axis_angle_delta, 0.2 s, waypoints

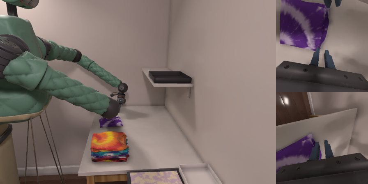R 441 566 842, 21 49 -85, -1 87 50, 17. L 585 573 840, -21 -10 -97, -1 100 -10, 17. Base. Camera 442 -1033 1472, 19 94 -27, 98 -19 2

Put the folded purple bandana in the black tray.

right position: 0.1 -1.4 0.3; rotation: -0.78 -0.59 -0.20 2.6; gripper: 3.2
left position: 0.0 -1.2 0.4; rotation: 0.02 -1.00 0.00 1.5; gripper: 3.2
base: 0.0 0.0 0.0
